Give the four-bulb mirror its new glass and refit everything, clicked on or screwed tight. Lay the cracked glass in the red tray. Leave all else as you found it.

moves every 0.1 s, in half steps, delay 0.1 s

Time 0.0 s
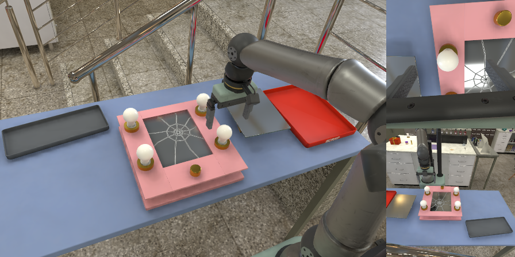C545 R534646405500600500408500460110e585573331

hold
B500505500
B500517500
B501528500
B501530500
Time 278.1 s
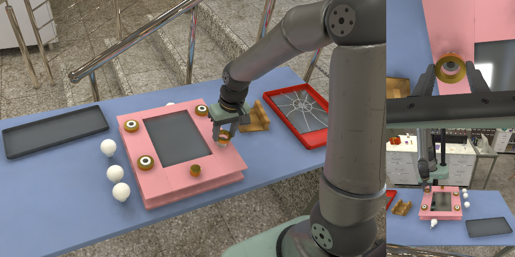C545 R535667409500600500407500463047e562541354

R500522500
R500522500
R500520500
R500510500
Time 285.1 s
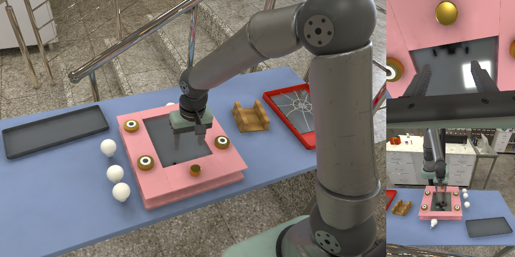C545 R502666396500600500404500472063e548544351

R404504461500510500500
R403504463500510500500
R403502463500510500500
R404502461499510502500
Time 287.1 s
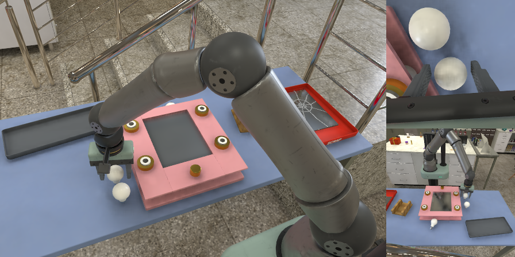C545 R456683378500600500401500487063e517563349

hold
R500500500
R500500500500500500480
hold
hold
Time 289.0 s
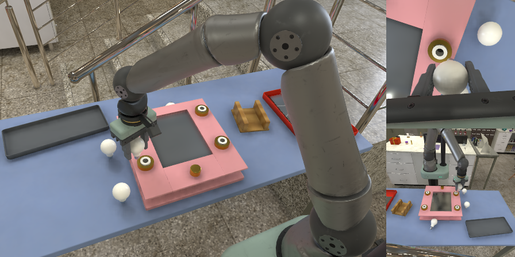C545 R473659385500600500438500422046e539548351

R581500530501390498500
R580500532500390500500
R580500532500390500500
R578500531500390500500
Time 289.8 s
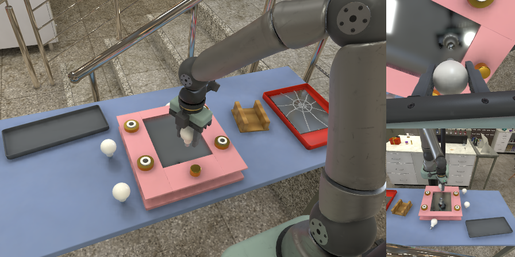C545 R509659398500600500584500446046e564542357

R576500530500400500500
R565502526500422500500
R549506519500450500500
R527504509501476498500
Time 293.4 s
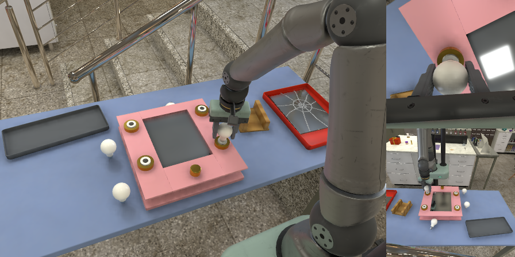C545 R535666409500600502402500520046e560541352

R501502498499616502500
R499502497499614502500
R499502497500614500500
R499502497500616500500
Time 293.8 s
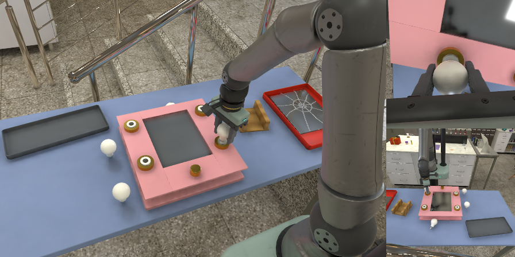C545 R535666409501600501453500588046e555541350

R498502499500616500500
R498502499500610500500
R498502499500584500500
R500502500500552500514
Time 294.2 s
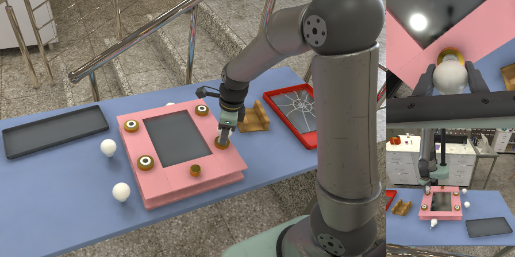C545 R535666409501600500526500597046e551542349

R500502500500524500500
R500502500500508500500
hold
R500500500500492500500
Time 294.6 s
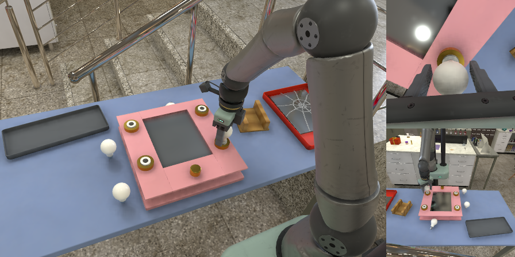C545 R535666409501600500550500587060e550542348

R500500500500450500500
R500500500500406500500
R500500500500388500500
R500500500500386500500
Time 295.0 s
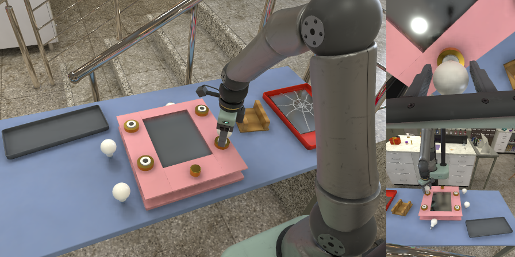C545 R535666409501600500504500600060e553541350

R500498500500384500500
R499498502500384500500
R499500502500384500500
R500502500500384500500
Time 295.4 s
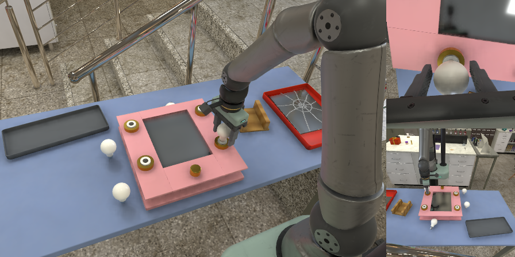C545 R535666409501600501433500575060e557541351

R500500500500386500500
R500500500500386500500
R500500500500384500500
R500500500500384500500
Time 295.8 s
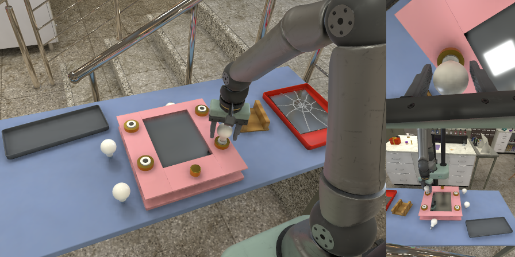C545 R535666409500600501401500486060e563541354

R498500499500384500500
R498500499500384500500
R500500500501384498500
R502500501501386498500
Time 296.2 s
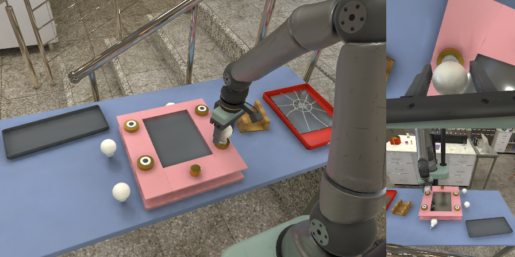C545 R535666409499600501448500414060e567541356

R500500500500386500500
R500500500500386500500
R500500500500384500500
R500500500500384500500
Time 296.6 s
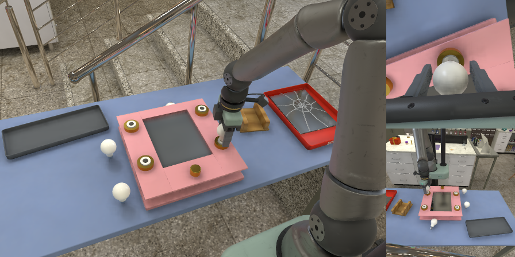C545 R535666409499600500532500405060e572542359

R500500500500384500500
R501500498500384500500
R500500500500386500500
R500500500500386500500
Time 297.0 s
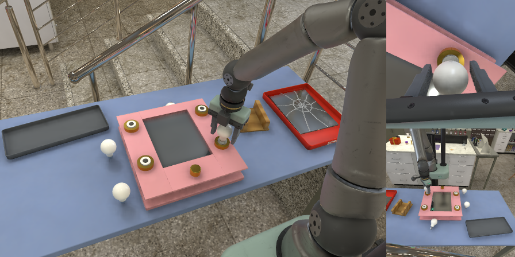C545 R535666409499600499589500455060e576542361

R500502500500384500500
R500502500500390500500
R500500500500416500500
R500500500500448500484
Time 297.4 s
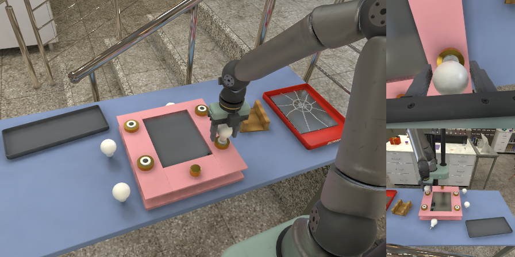C545 R535666409500600499592500538060e582544365

R500500500500474500500
R500500500
hold
hold
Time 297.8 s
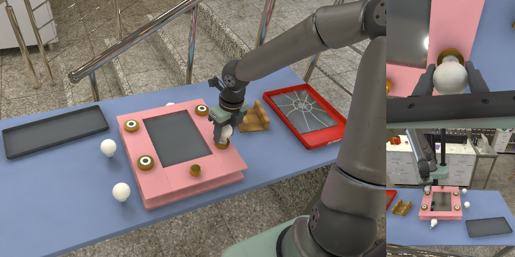C545 R535666409501600499580500560046e584545366

R500500500500502500497
hold
hold
R500500500500548500500
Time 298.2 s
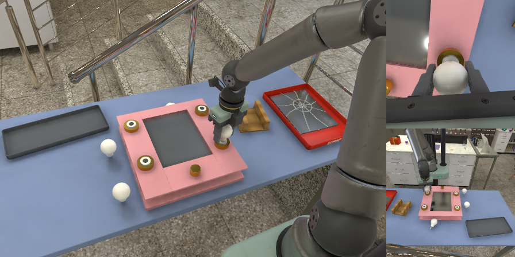C545 R535666409501600499580500560046e584545366

R500500500500598500500
R500500500500614500500
R500500500500616500500
R500500500500616500500
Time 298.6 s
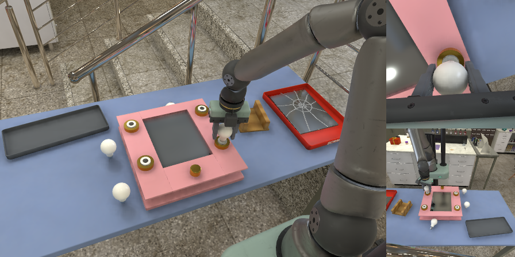C545 R535666409500600499599500484046e578543363

R500500500500616500500
R500500500500616500500
R500500500500614500500
R500500500500614500500
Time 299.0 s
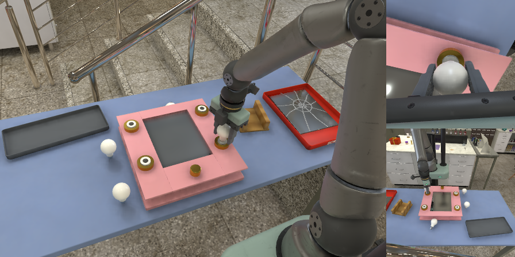C545 R535666409499600499551500414046e572542360

R500500500500616500500
R500500500500616500500
R500500500500614500500
R500500500500616500500
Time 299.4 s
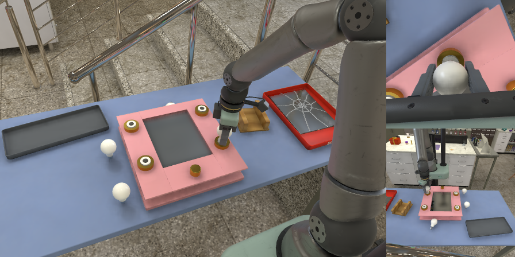C545 R535667409499600500466500406046e567541357

R499500502500616500500
R499500502500616500500
R499500502500616500500
R500500500500616500500
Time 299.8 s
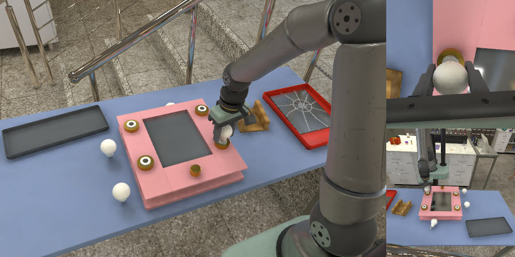C545 R535667409500600501406500466046e563541354

R500500500500614500500
R500500500500614500500
R500500500500616500500
R500500500500616500500
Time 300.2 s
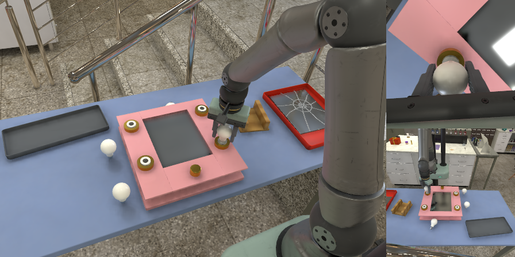C545 R535667409500600501409500541046e559541353

R500500500500616500500
R500500500500614500500
R500500500502614501500
R500500500500616500500
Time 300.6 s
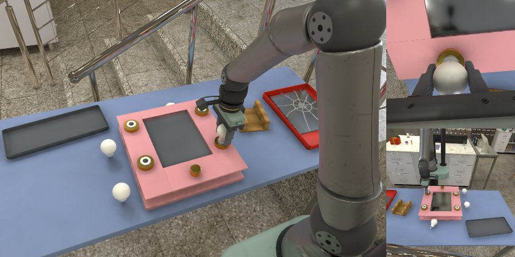C545 R535667409501600500484500599046e553542350

R500500500500610500500
R500500500502584501500
R500500500500554500514
R500500500500526500500
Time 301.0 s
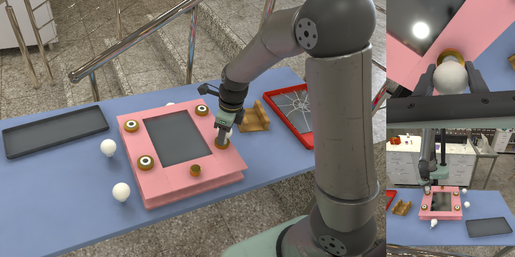C545 R535667409501600500543500590046e549542349

hold
hold
R500500500500490500500
R500500500500450500500
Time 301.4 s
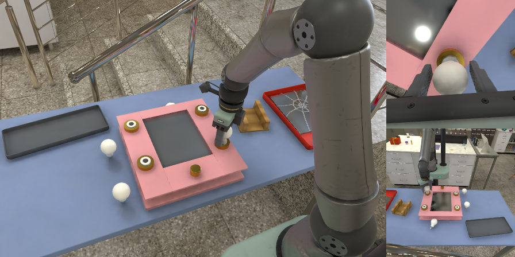C545 R535667409501600500549500587060e549543348

R500500500500408500500
R502500501500388500500
R500500500500384500500
R500500500500384500500
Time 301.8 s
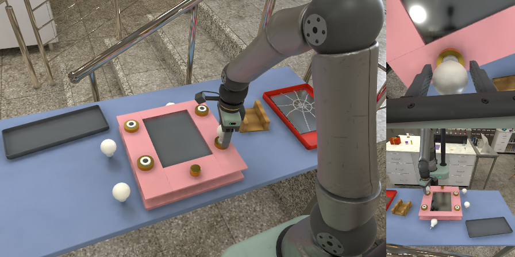C545 R535667409501600500471500596060e554542351

R500500500500386500500
R500500500500386500500
R500500500500384500500
R500500500500384500500
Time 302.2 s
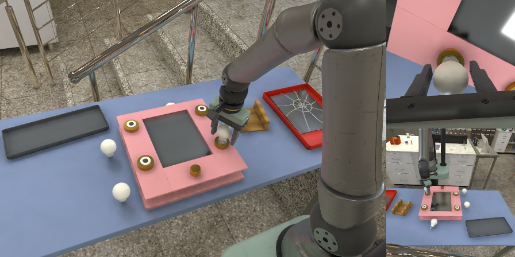C545 R535667409500600501408500539060e559541353

R499500502500384500500
R499500502500384500500
R500500500500384500500
R501500498500386500500
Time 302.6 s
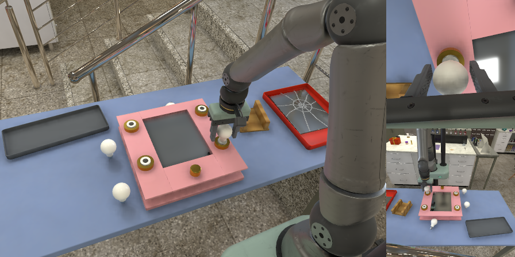C545 R535667409499600501407500464060e562541354

R500500500500386500500
R500500500500384500500
R500500500500384500500
R500500500500384500500
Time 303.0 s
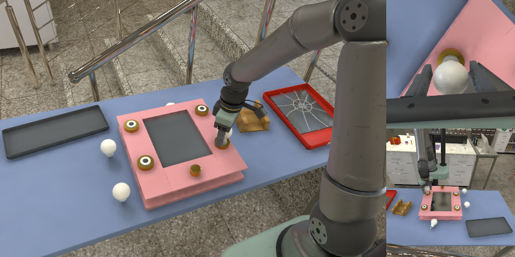C545 R535667409499600500468500405060e567541357

R500500500500384500500
R500500500500386500500
R500500500502386501500
R500500500500384500500
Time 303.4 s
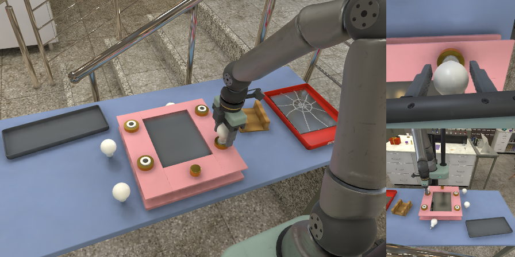C545 R535667409499600500561500421060e573542360

R501500498501384498500e530508517
R500500500500384500500
R500500500500386500500
R500502500500386500500
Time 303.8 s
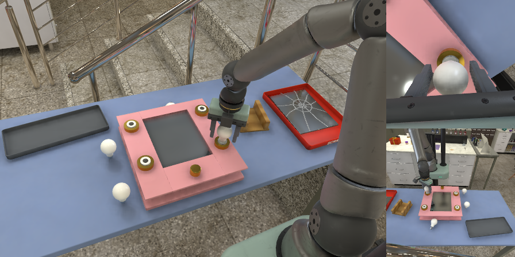C545 R535667409500600499599500486060e578543363

R501502498500390500500
R500500500500416500500
R500500500500448500484
R500500500500474500500
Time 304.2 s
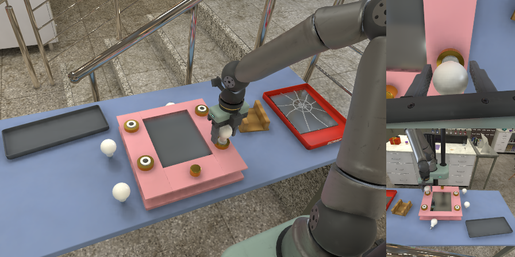C545 R535667409501600500584500554060e584545367

hold
hold
hold
hold
R500500500500550500500
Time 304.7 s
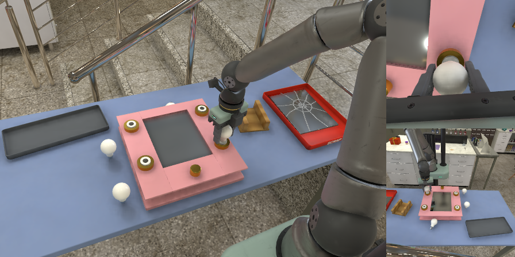C545 R535667409501600500580500560046e585546367

R500500500500598500500
R500500500500614500500
R500500500500616500500
R500500500500616500500
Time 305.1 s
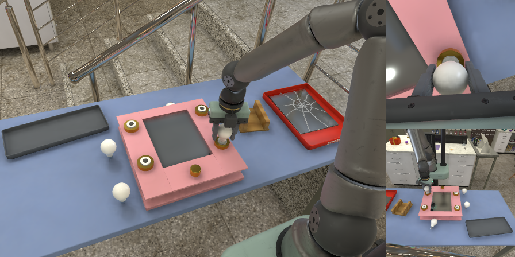C545 R535667409500600499600500495046e580544365

R500500500500616500500
R500500500500616500500
R500500500502616501500
R500500500502614501500
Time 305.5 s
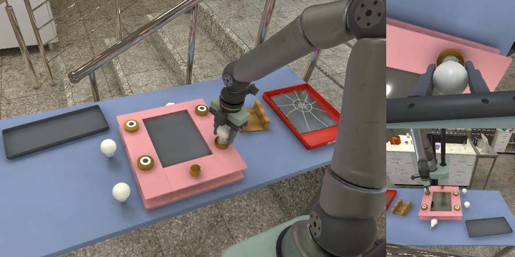C545 R535667409499600499560500420046e574543361

R500500500500614500500
R499500502502616501500
R499500502502616501500
R499500502500616500500
